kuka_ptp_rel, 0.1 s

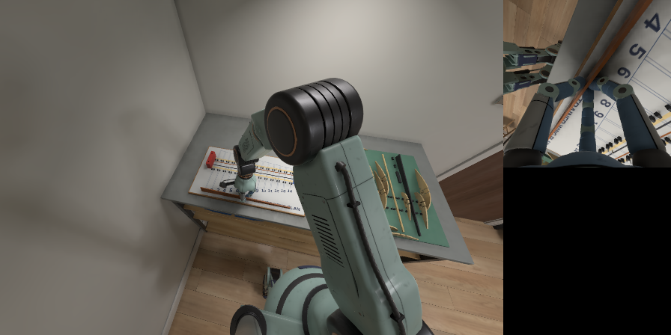R joints -39 44 105 9 37 32, 321 315 37, -21 0 -98, 98 0 -21, 3, tips 0 -11 147, 7 6 147, -7 6 147. Torso joints 319. Base. Camera 37 224 737, 53 11 -84, 20 -98 0

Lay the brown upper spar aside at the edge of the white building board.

PTP_REL {A1 -0.40, A2 -0.38, A3 0.74, A4 -0.81, A5 -1.23, A6 1.02}
GRIP(0.0)
